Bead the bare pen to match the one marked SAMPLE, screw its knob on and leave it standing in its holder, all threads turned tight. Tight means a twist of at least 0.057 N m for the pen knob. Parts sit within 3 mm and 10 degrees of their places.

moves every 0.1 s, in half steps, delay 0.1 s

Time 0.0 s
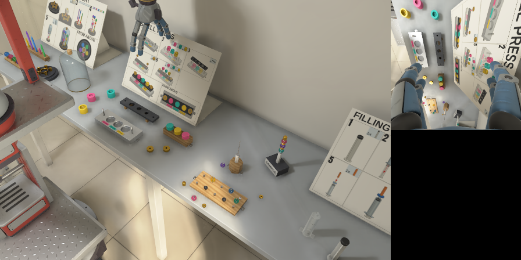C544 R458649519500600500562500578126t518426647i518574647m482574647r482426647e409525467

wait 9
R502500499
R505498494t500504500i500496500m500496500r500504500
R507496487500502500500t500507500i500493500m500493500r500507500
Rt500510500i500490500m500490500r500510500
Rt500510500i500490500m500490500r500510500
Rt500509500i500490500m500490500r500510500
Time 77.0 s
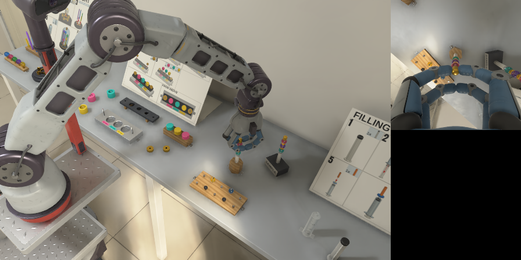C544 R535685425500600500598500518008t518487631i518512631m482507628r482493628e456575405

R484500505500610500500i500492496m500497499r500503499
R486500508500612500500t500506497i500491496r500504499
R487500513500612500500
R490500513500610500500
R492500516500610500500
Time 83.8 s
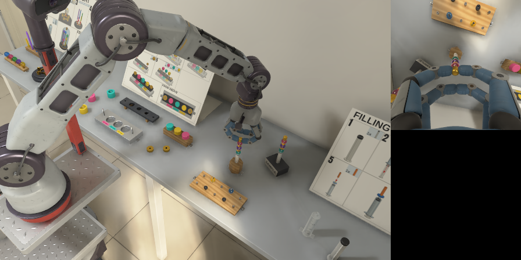C544 R537685434500600500411500545007t518488629i518511630m482506626r482495626e458578409

R509500485500612500500t500509495i500484491m500491496r500509495
R507500482500612500500t500508496i500487493m500494497r500507496
R504500482500612500500t500506496i500489494m500496498r500505497
R501500482500610500500t500505497i500491495m500498499r500503498
R498500484500610500500t500504498i500492496m500499500r500502499
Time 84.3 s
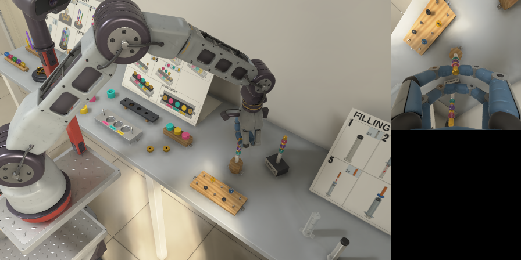C544 R539685430500600500494500600007t518488630i518512630m482506627r482494628e459578407

R493500485500612500500i500493497m500499500r500502499
R489500486500612500500m500499500r500502499
R487500487500610500500
R487500490500610500500t500504498r500501499
R485500494500612500500m500499499
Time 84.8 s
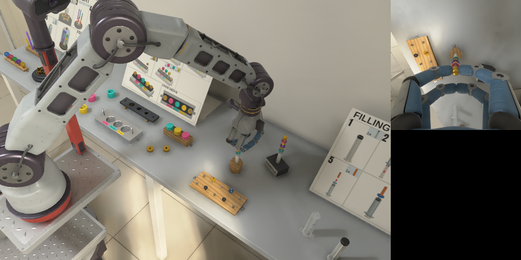C544 R537685426500600500582500557008t518488630i518512631m482507628r482494628e457576405

R483500498502612499500
R481500502502612499500
R484500505501610502500
R486500508501610502500
R489500511500612500500
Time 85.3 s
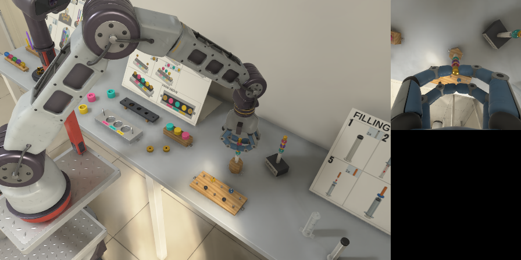C544 R532685425500600500586500449008t518488630i518512631m482507628r482494628e454574405

R488500514500612500500
R491500515500610500500
R495500516500610500500
R499500518500612500500
R502500516501612502500
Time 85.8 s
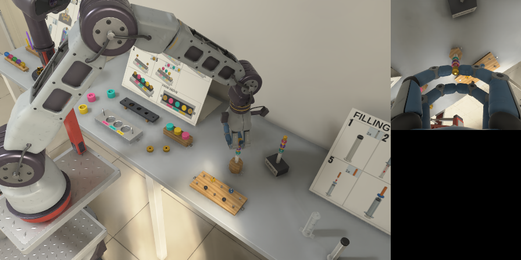C544 R530685429500600500500500400008t518488630i518512631m482507628r482494628e453573407

R507500515503612500500
R508500514500608500500
R509500511500588500500
R508500507500564500500
R505500504500534500500
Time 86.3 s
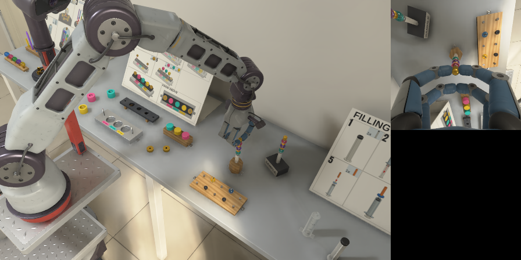C544 R532685433500600500424500436008t518488630i518512631m482507628r482494628e454575408

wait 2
R500500500500500500500
hold
Ri500494497
Rt500501499i500498499m500499500r500501500
Rt500499500i500501500m500501500r500499500
R500500500500498500500
R497500500500494500500t500499500i500501500m500501500r500499500
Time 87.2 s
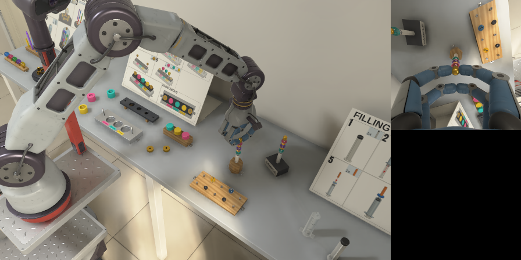C544 R532685433500600500415500448010t518487631i518513631m482507628r482493628e455575409

R496500498500478500500t500499500i500501500m500502500r500498500
R495500496500454500500t500497500i500503500m500503500r500497500
R493500491500424500500t500494500i500505500m500507501r500492501
R490500487500402500500t500496500i500504500m500507502r500492502
R493500485500392500500t500499500m500506502
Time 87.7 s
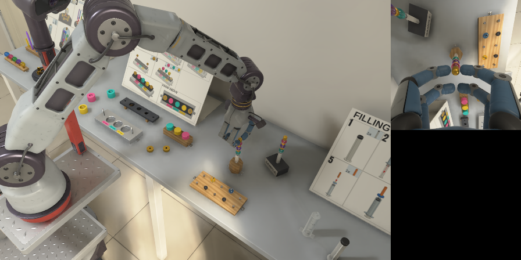C544 R531685432500600500437500422016t518483631i518516631m482511628r482490628e454574408

R498500484499390498500m500504502
R499500483499388498500r500498501
R501500482500388500500
R505500484500390500500m500501500
R509500485500390500500
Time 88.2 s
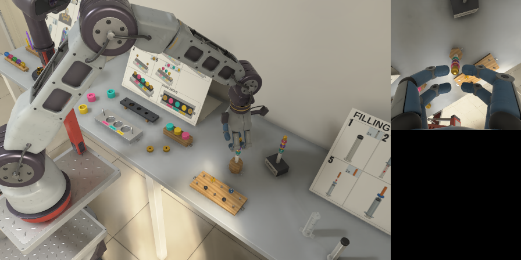C544 R530685428500600500534500406020t518482631i518518631m482517631r482483630e453573406

R511500489500388500500
R515502491500388500500
R516500495500390500500
R518500497499390498500
R517500499499388498500
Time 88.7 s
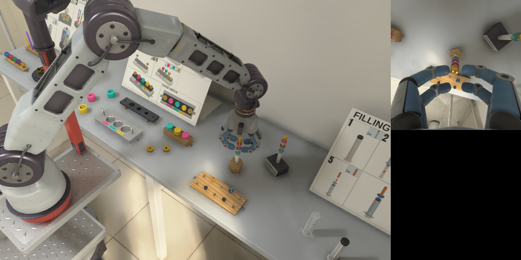C544 R534685425500600501598500481020t518482631i518518631m482518631r482483631e455574405

R516500505500388500500
R515500509500390500500
R513500510499390498500
R513500513499388498500
R507500515498388501500
